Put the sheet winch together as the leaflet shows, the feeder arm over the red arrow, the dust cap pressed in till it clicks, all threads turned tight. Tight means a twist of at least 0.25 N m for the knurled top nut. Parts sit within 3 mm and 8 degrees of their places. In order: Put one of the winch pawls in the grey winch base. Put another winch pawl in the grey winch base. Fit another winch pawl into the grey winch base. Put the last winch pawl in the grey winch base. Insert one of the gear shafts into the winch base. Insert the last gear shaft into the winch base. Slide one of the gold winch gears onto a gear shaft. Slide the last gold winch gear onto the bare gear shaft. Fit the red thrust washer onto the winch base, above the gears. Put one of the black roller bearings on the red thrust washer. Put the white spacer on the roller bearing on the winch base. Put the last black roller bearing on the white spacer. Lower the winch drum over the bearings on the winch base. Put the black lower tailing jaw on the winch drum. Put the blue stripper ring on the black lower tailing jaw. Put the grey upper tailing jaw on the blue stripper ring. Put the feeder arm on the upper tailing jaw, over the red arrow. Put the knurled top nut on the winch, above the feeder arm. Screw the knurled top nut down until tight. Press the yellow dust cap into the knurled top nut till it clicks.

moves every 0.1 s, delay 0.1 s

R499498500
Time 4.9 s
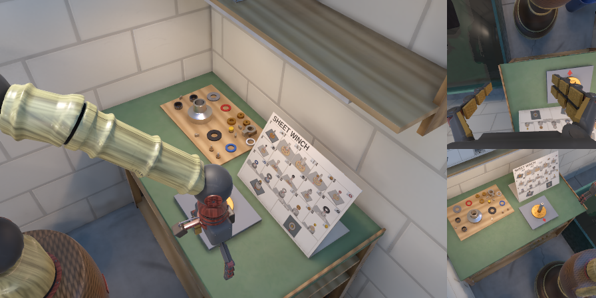C546 R497706360500600500454500589132e410578352

B502502500
B507508500
R499499501 B515516501
B522523501
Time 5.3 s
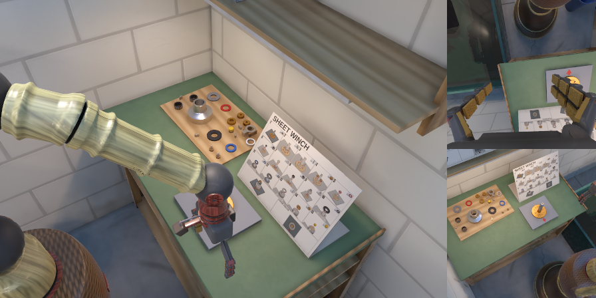C546 R497706362499600500454500589132e411578354

B529530501
B534536501
B538540502
B540542502
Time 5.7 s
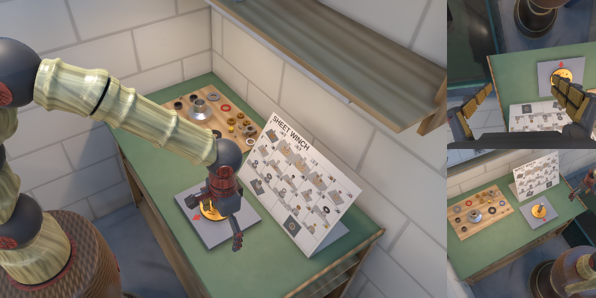C546 R503706381499600500453500588132e416578371

B541543502
B540542502
B537539501
B534535501
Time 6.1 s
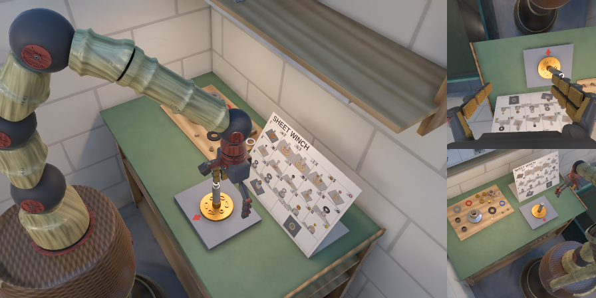C546 R510706408499600500453500588132e424578399

B529531501
B523524501
B515516501
B508508501
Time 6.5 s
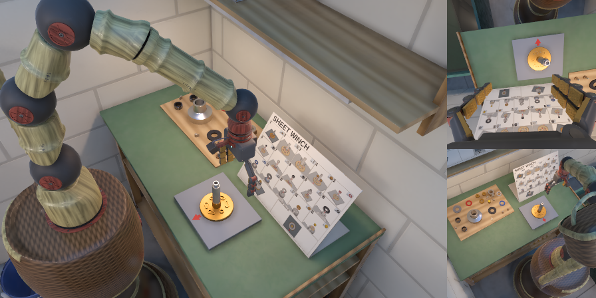C546 R514706423499600499453500588132e427577413

hold
hold
hold
hold
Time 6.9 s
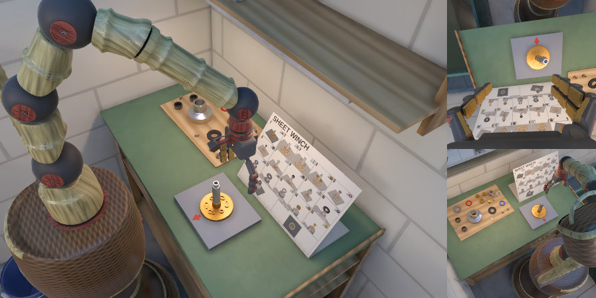C546 R514706422499600500453500588132e428578414

R500502513500502500460
R499505525500504500460
R499508533500505500460
R499508535500505500500
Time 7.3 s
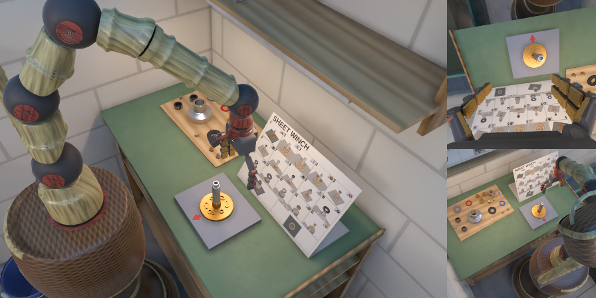C546 R514708431499600499457500590132e430579417

R499509536501505499500
R499509535501505499460
R499508535501505500460
R499508536501506500460
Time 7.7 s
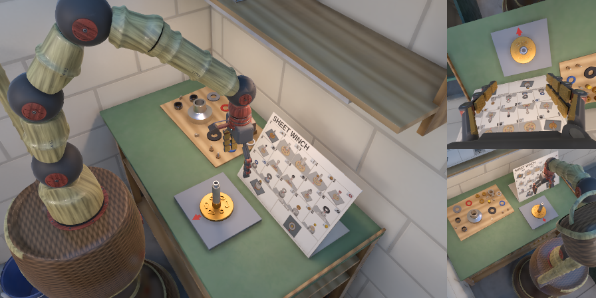C546 R514712444500600499463501593109e432580422

R500509536501506500460
R499509535501505500460
R499509535501505499460
R499508535501505499460
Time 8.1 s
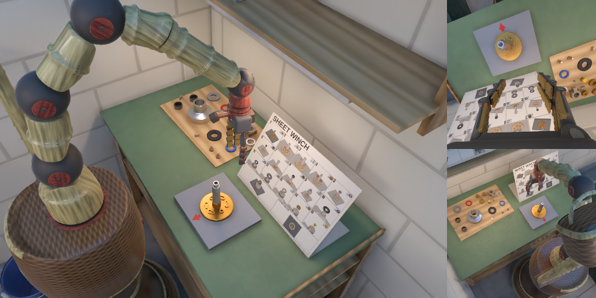C546 R514717460499600499471501596072e436583428

R499509535501506500460
R500508535501506500467
R500509535501505500500
R500508534501505500500
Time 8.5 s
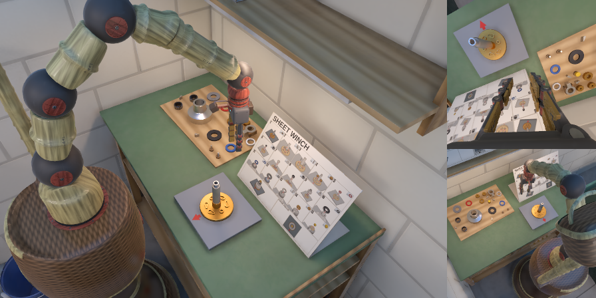C546 R514722477500600499480501598032e441588438

R499508531501505500500
R499507527501504499500
R500503516501503499500
hold
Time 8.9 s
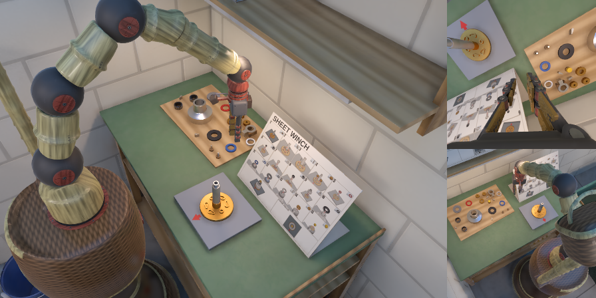C546 R514725489500600499486501599026e443592444

hold
hold
hold
hold
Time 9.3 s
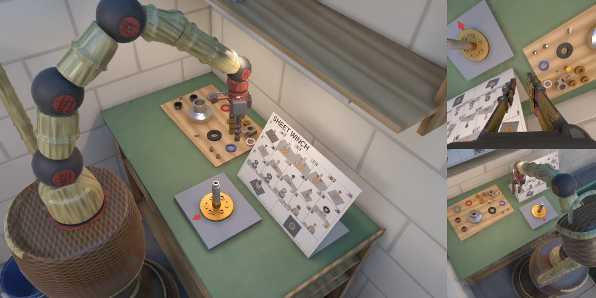C546 R514725489500600499486501599026e443591444

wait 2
R499497498
hold
R499497498
hold
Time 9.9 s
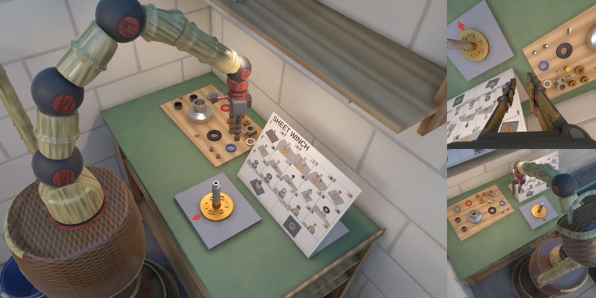C546 R514725488500600499486501599026e443591444

hold
hold
R500506509501511500495
R501514520501524500500
R501522528501533501500
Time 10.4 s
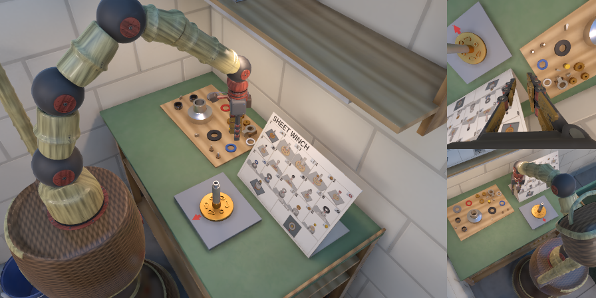C546 R515727492500600500503500600026e445594447

R500525532500538500500
R500526534500540500500
R500525534501541500500
R500524534502541499500
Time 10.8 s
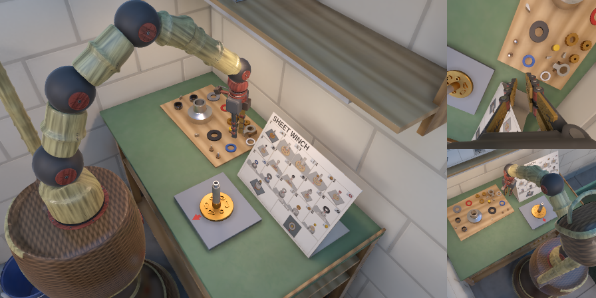C546 R515738505499600499550501586021e449600455

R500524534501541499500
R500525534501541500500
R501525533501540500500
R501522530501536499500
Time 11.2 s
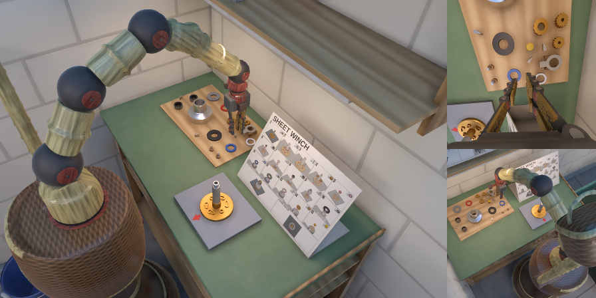C546 R515750522499600499593501536021e455614468

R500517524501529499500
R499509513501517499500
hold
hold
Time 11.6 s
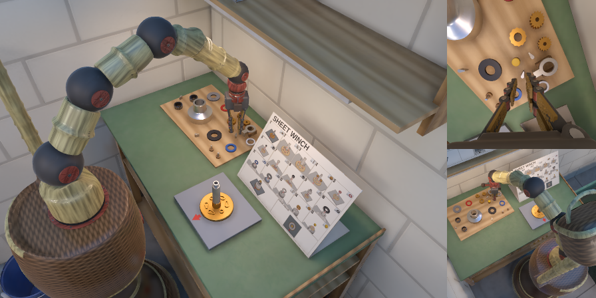C546 R516756529500600499600500509021e456619473

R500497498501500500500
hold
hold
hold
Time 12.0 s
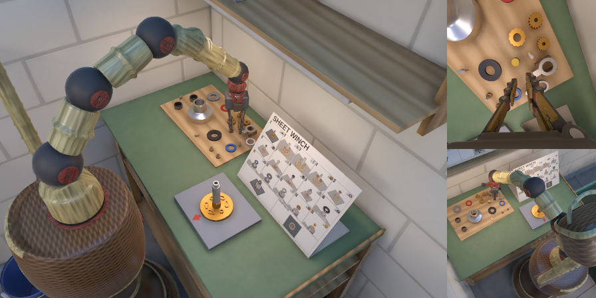C546 R516756529500600500600500509021e456619472

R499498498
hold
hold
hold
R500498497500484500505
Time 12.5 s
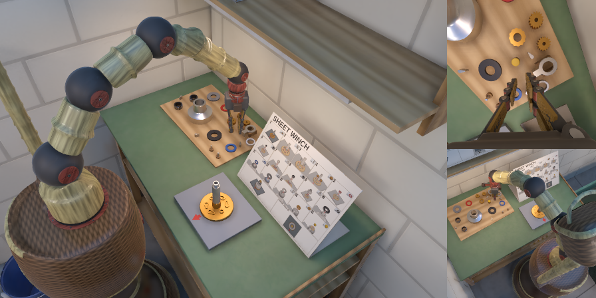C546 R515755529500600500600500509021e456619472

R501498496500468500500
R501498495500461500500
R501498494500460500500
R500498494500460499500
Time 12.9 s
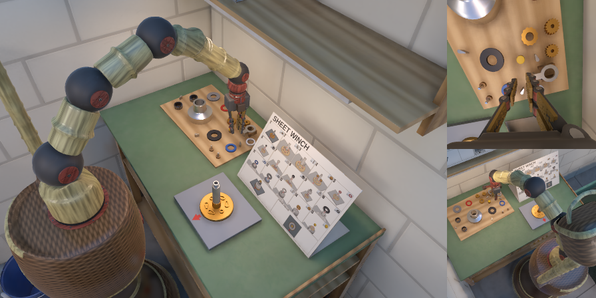C546 R516755527500600500586500551021e456619471

R500498495501460499500
R500498495500460500500
R501498494500460500500
R501498495500460500500
